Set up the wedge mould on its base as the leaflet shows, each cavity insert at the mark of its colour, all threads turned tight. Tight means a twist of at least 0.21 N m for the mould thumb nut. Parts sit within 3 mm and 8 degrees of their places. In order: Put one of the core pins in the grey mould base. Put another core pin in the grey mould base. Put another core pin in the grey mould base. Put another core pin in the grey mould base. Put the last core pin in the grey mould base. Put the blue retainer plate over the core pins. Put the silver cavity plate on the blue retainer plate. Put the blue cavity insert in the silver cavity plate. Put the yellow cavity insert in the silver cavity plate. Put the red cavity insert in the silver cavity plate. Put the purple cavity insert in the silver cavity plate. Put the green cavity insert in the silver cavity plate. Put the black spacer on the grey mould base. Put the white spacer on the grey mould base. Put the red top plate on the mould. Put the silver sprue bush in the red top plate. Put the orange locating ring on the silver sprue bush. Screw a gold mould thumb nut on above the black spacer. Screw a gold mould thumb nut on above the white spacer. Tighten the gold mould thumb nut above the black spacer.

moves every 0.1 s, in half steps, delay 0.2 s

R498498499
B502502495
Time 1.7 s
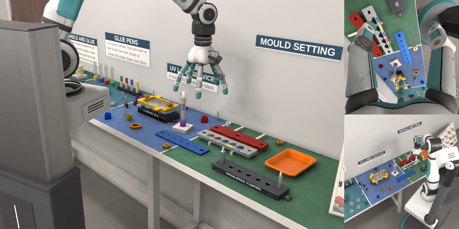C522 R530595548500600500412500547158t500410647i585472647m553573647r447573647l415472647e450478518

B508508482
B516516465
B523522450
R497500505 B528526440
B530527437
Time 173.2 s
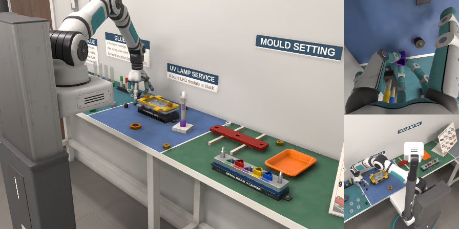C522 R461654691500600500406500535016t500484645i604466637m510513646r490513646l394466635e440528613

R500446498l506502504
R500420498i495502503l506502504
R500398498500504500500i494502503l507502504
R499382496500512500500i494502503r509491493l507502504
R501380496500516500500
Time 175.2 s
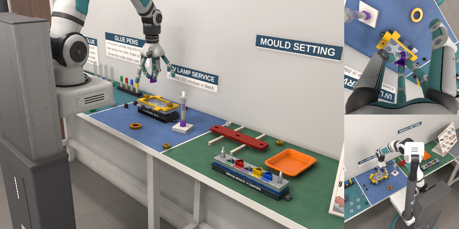C522 R486608622500600501453499588016t500485645i589471645m510513646r490513646l411471645e440478560

R545498380498534500500
R547498380498534500500t500512493m489491492r510491493
R553498383498534500500
R558498386498534500500
R566498388498532500500
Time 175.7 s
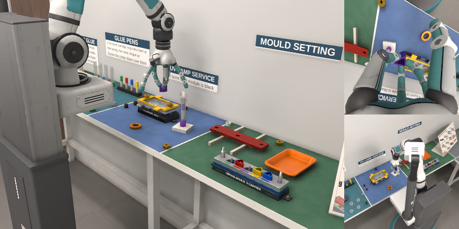C522 R499608589500600501483499599016t500484645i589471645m509513646r490513646l411471645e439475547

R571498393498532498500
R577500396498534498500
R580500398498534500500
R582498401498532500500
R584498401498530500500
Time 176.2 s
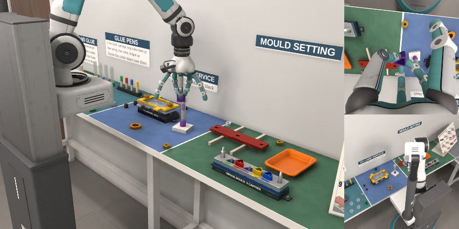C522 R518608560500600501516499599016t500484645i589471645m509513646r490513646l411471645e446476540

R584498401498530500500
R584498401498530500500
R584500401498530498500
R582500402498528498500
R580498402498526500500
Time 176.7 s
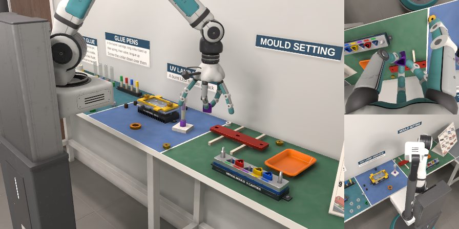C522 R541608533500600501543499590016t500484645i589471645m509513646r490513646l411471645e461482533

R580498402498526500500
R579506404498524498500
R574518409498522498500
R559534427498520500500
R536550454500516498500
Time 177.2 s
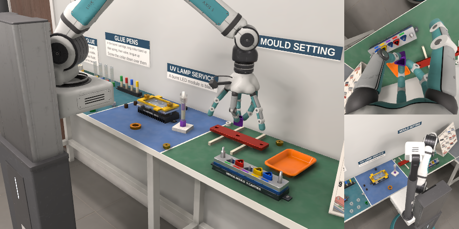C522 R563610506499600500564500577016t500484645i589471645m509513646r490513646l411471645e477494522

R516570476500512498500
R503590492498510498500t500511494m488492493r511491493
R500592502498508498500
R497576504
R496548501
